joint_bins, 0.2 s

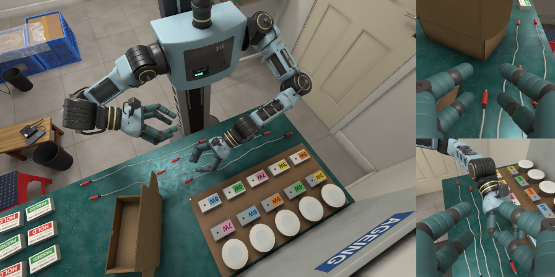R joints -14 63 49 129 132 -83 56, 339 -238 328, 24 86 -46, 96 -29 -3, 27, tips 19 -21 131, 19 22 131, -19 22 131, -19 -21 131. L joints 62 19 -79 101 74 -32 80, 418 -192 139, 9 -90 -43, -99 -11 2, 26, tips 19 21 131, 19 -21 131, -19 -21 131, -19 21 131. Torso joints 648. Base. Camera 654 -277 816, -41 22 -88, 44 90 2

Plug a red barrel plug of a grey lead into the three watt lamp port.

128 132 116 131 137 136 116 63 128 128 128 128 128 128 128 128 128 128 128 128 114 119 129 106 160 134 74 64 128 128 128 128 128 128 128 128 128 128 128 128 128 128 128 128
